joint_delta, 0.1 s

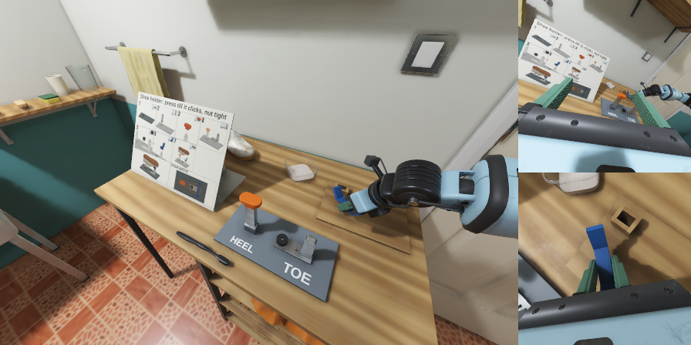R joints 127 65 -109 117 -114 52 42, 550 -296 41, 48 16 -86, 31 -95 -1, 26. L joints 27 42 48 139 -79 65 1, 403 338 293, 76 -65 -7, -61 -74 26, 110. Torso joints 351. Base. Camera 218 -7 462, 77 -7 -64, -8 -100 0

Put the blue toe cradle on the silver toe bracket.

R522496523538497560571474 B500500500
